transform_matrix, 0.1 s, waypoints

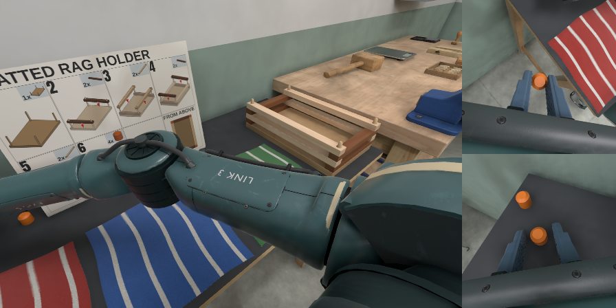R 633 212 19, 59 45 -67, 61 -79 0, 38. L 444 384 159, 32 -38 -86, -76 -65 0, 21. Base. Head -39 38. Camera 97 -54 423, 61 -50 -61, -63 -78 0
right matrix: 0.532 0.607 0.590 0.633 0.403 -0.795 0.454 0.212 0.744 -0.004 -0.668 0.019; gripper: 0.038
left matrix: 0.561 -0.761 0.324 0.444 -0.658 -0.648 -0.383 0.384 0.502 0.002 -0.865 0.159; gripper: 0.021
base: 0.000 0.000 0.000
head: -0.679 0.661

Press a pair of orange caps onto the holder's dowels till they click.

right matrix: 0.540 0.601 0.589 0.632 0.407 -0.799 0.443 0.213 0.737 0.001 -0.676 0.020; gripper: 0.012
left matrix: 0.555 -0.768 0.320 0.444 -0.663 -0.641 -0.386 0.384 0.502 0.002 -0.865 0.158; gripper: 0.012
base: 0.001 0.000 0.000
head: -0.675 0.669
